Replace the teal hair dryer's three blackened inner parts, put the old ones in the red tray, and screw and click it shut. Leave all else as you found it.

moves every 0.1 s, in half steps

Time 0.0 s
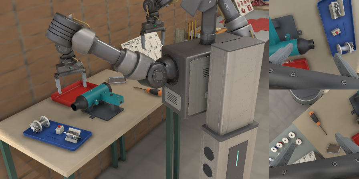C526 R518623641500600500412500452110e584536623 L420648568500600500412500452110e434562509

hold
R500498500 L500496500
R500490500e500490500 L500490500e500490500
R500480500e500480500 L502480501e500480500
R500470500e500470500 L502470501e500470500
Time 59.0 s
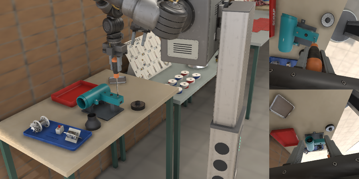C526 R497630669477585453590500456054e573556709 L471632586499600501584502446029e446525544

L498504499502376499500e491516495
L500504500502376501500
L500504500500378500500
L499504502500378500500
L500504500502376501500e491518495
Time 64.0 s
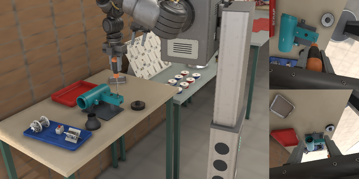C526 R497630669477585453590500455054e573556709 L471632586499600501590501456029e448521545

L500504500502376501500e489516495
L500504500502378501500
L500504500500378500500
L499504502501376498500e491518495
L498504499501376498500
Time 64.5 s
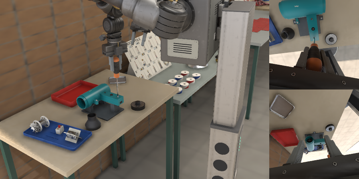C526 R497630669477585453590500455054e573556709 L471632586498600500585502553029e446525545

L500504500502378501500
L500504500502378501500
L500504500502376501500e491518495
L500504500502376501500
L500504500502376501500
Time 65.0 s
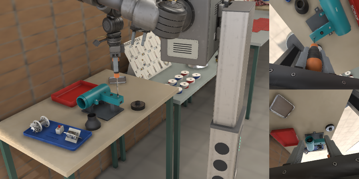C526 R497630669477585453590500455054e573556709 L471632586499600498478502598029e443530543

L498504499501376498500
L498504499502376499500e489520488
L500504500502378501500
L500504500500378500500
L500504500500376500500
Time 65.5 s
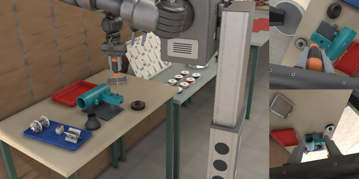C526 R497630669477585453590500455054e573556709 L471632586501600498403501523029e441535541

L500504500500376500500e492518491
L500504500502386501500
L500504500502426501500
L500504500502472501500
hold
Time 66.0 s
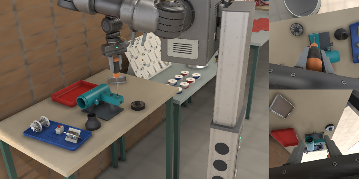C526 R497630669477585453590500456054e573556709 L471632585501600500414501449029e439538540

hold
L498496499501516498500
L498490499501538498500
L498490499500572500500
L500496500500602500500e511478512
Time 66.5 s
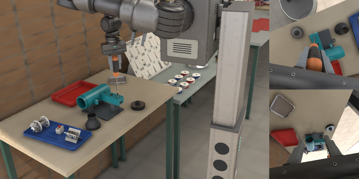C526 R497630669477585453590500455054e573556709 L470631586502600499403502476029e439537539

L500498500500616500500
L500498500502618501500
L500500500502620501500
L500500500500620500500e513476512
L500500500500620500500
